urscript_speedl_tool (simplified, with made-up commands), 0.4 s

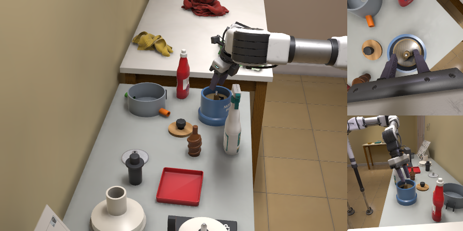R 161 849 1518, -25 94 22, 66 0 75, 39. Base. Camera 989, 1 54 84, 100 -1 0

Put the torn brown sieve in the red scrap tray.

speedl(in_tool([-0.003, 0.005, 0.004, -0.01, 0.02, 0.06]), a=5)
rq_move(164)
set_base([0.000, 0.000, 0.000])
